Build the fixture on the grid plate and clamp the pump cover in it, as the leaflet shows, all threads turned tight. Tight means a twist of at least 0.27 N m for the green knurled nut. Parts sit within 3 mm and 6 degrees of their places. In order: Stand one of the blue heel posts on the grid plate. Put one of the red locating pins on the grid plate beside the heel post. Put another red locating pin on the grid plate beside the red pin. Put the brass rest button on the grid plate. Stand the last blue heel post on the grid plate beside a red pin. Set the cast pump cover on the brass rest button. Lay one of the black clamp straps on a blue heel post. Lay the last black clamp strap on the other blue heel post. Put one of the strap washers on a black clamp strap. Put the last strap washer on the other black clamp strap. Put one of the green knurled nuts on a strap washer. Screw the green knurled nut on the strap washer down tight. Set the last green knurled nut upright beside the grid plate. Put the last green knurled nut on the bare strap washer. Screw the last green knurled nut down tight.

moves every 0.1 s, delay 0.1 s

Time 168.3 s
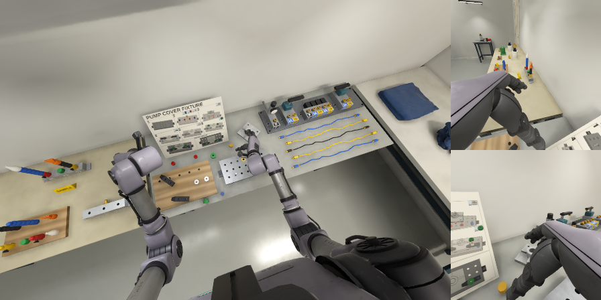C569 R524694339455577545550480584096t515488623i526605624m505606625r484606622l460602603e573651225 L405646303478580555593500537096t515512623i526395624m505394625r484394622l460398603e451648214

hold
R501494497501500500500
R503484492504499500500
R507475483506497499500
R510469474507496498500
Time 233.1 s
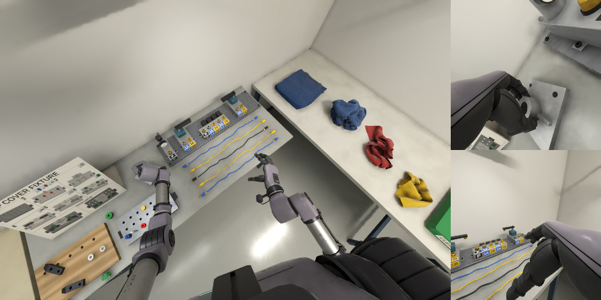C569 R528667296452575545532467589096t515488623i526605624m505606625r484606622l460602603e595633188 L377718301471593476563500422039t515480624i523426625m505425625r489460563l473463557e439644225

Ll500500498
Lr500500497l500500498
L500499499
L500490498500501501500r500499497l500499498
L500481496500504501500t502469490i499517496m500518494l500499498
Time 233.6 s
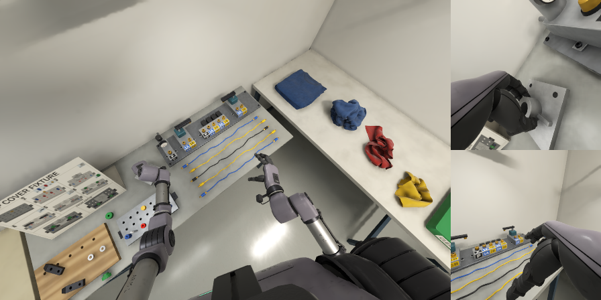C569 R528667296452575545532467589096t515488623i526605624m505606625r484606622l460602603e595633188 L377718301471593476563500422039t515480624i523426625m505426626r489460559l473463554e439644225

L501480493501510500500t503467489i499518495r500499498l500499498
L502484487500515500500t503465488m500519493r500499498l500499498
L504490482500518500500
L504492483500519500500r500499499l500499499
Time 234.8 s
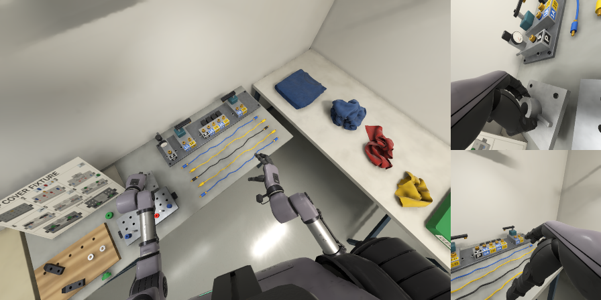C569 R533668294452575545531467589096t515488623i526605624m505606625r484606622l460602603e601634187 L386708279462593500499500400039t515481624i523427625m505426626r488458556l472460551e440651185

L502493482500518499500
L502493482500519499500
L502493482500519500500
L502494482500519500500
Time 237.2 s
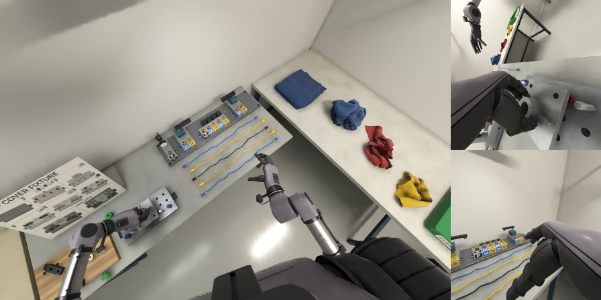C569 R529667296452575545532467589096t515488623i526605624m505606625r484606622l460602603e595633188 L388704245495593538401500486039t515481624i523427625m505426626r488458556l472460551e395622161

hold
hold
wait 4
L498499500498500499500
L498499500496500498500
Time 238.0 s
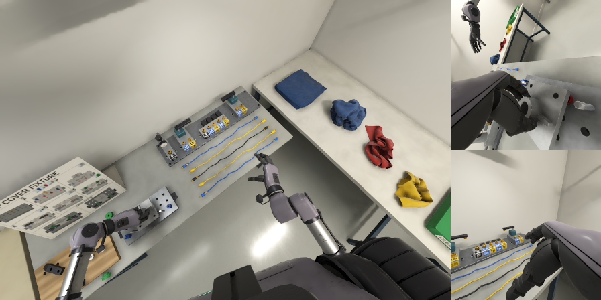C569 R528667296452575545532467589096t515488623i526605624m505606625r484606622l460602603e595633189 L388704245494593537401499486039t515481624i523427625m505426626r488458556l472460551e395623161

hold
L499499500
L499501499
L499502500
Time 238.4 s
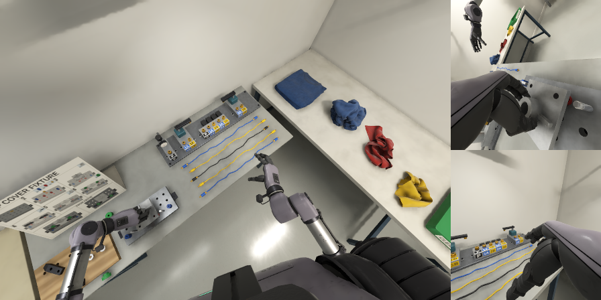C569 R528667296452575545532467589096t515488623i526605624m505606625r484606622l460602603e595633189 L388705245496594534401501486039t515481624i523427625m505426626r488458556l472460551e395624163

L500503500
L500504500
hold
L500500500
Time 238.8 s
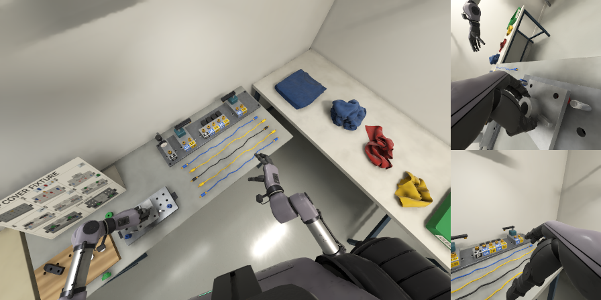C569 R528667296452575545532467589096t515488623i526605624m505606625r484606622l460602603e595633189 L388707245496594534401501486039t515481624i523427625m505426626r488458556l472460551e397625164

hold
hold
L499502500t502473493i499514497m500514496r500499500l500499500
L499504500t501491499i500505500m500505499r500499500l500499500
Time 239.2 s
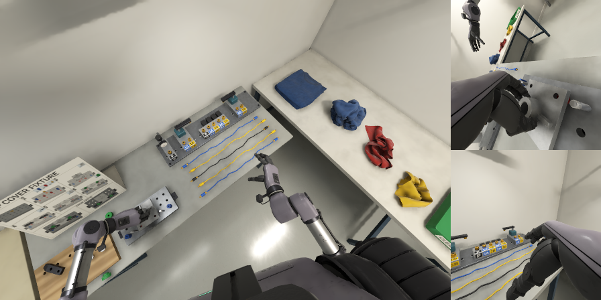C569 R528667296452575545532467589096t515488623i526605624m505606625r484606622l460602603e595633189 L388707245496594534401501486039t515481624i523427625m505426626r488458556l472460551e397626164

L500503501t500501500i500499500m500499500r500501500l500501500
Lr500501500l500501500
L500500500i500499500m500499500
Lt500500499i500499500
Lt500502500i500497500m500497500
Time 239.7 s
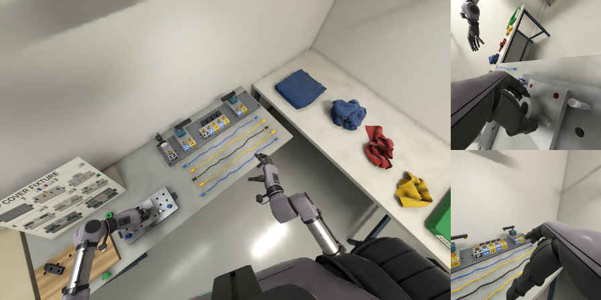C569 R528667296452575545532467589096t515488623i526605624m505606625r484606622l460602603e595633189 L388709245496594534401501486044t515483625i523424626m505424626r488458556l472461551e398627165

Lt500506499i501494499m500494499r500501503l500501502
Lt500509500i501492500m500491499r500501505l500501504
Lt500506500m500494500r500501505l500501506
Lt500502500i500498500m500498500r500501506l500501505
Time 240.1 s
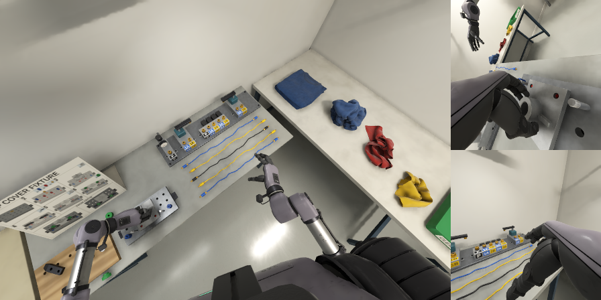C569 R528667296452575545532467589096t515488623i526605624m505606625r484606622l460602603e595633188 L388709245496594534401501486057t515490624i524418625m505417625r488459559l473462554e398627165

Lt500499500r500501505l500501504
Lr500500504
Ll500500502
Lr500500501
hold
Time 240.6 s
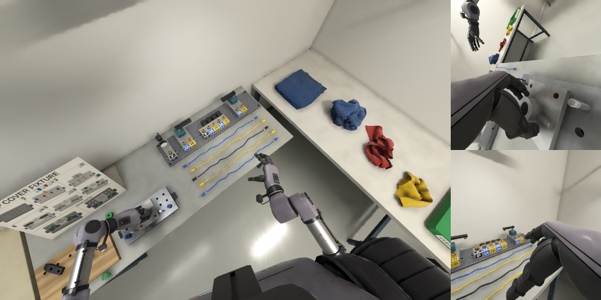C569 R528667296452575545532467589096t515488623i526605624m505606625r484606622l460602603e595633189 L388709245496594534401501486058t515490624i524417625m505416625r489460565l473463559e398627164

L500498500
L499491500
L499481500
L499471500
L500465500
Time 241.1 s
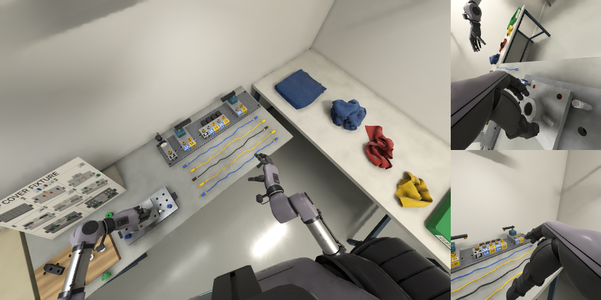C569 R528667296452575545532467589096t515488623i526605624m505606625r484606622l460602603e595633189 L388704245496594534401500486058t515490624i524417625m505416625r489460566l473463560e395623163

L500468499
L500478499
L500489500
L500497501500500500500
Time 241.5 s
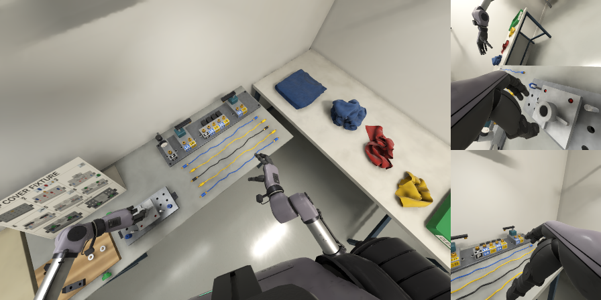C569 R528667296452575545532467589096t515488623i526605624m505606625r484606622l460602603e596633189 L388692245496594533401500486058t515490624i524417625m505416625r489460566l473463560e386610159

hold
hold
B500501500
B500509500
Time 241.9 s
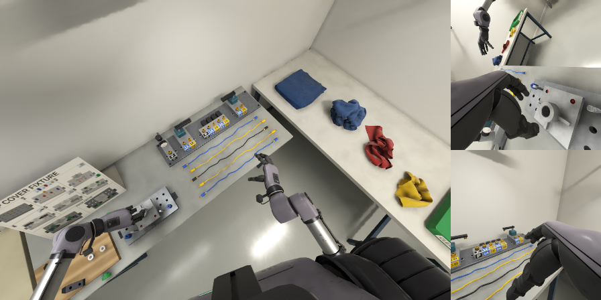C569 R528667296452575545532467589096t515488623i526605624m505606625r484606622l460602603e595633189 L388691245496594533401500486058t515490624i524417625m505416625r489460566l473463560e385609159

B500522500
B499537499
B498550499
B498556499
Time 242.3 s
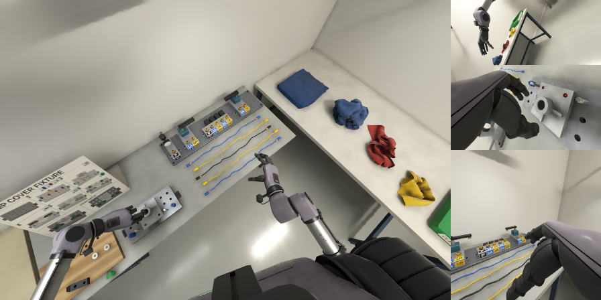C569 R533670291452575545532467589096t515488623i526605624m505606625r484606622l460602603e600636183 L392694240496594533401500486058t515490624i524417625m505416625r489460566l473462560e389612154

L499499499 B499557499
B499554499
B499545499
B499534499
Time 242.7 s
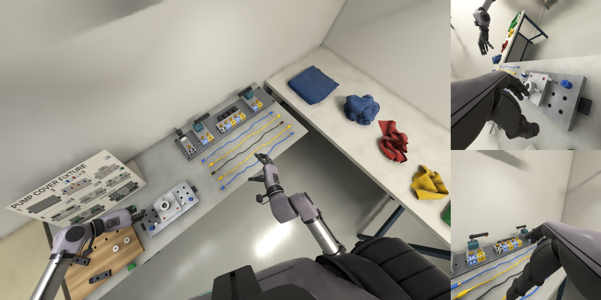C569 R530668293452575545532467589096t515488623i526605624m505606625r484606622l460602603e598634186 L390692242495594533401500486058t515490624i524417625m505416625r489460566l473462560e388610156

B500518499
hold
hold
hold
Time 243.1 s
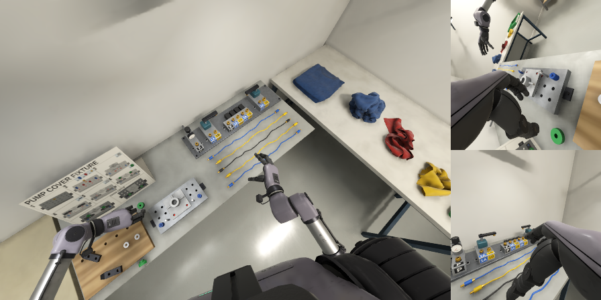C568 R533669296452575545532467589096t515488623i526605624m505606625r484606622l460602603e600635188 L392693245496594533401500486058t515490624i524417625m505416625r489460566l473463560e389611159

hold
hold
hold
L498500499498497500500
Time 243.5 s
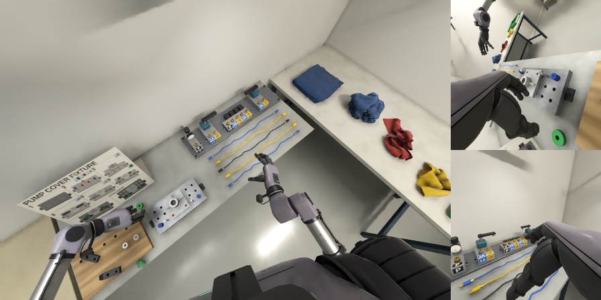C569 R534667290452575545532467589096t515488623i526605624m505606625r484606622l460602603e600633183 L393691239496594533401500486058t515490624i524417625m505416625r489460566l473462560e390609154

L496501497495493499500t500498500i500502500m500502500
L494501496492489499500t500494500i500505500m500505500
L493502495490486499500m500505500
L492502495489485499500t500495500i500505500m500505500
